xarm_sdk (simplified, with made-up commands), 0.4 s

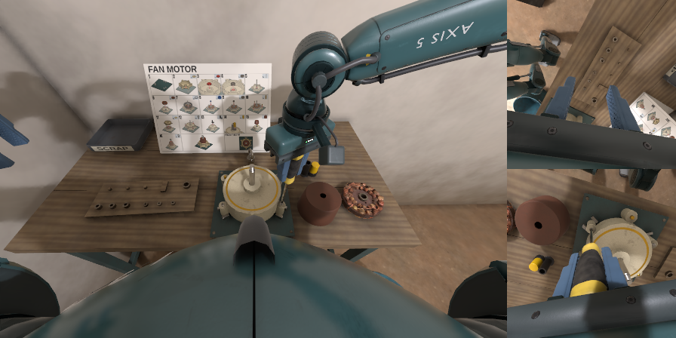R 348 -77 195, 0 1 -100, -48 88 1, 29. L 311 389 297, 0 0 -100, 94 34 0, 44. Base. Head 0 50. Camera 106 0 492, 64 0 -77, 0 -100 0
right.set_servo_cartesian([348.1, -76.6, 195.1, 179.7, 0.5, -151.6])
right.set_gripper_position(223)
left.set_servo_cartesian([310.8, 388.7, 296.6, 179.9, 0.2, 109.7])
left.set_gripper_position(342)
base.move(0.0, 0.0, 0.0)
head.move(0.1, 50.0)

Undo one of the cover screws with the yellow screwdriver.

right.set_servo_cartesian([348.5, -77.2, 195.2, 179.8, 0.0, -206.4])
right.set_gripper_position(3)
left.set_servo_cartesian([310.7, 388.7, 296.2, 179.9, 0.2, 109.7])
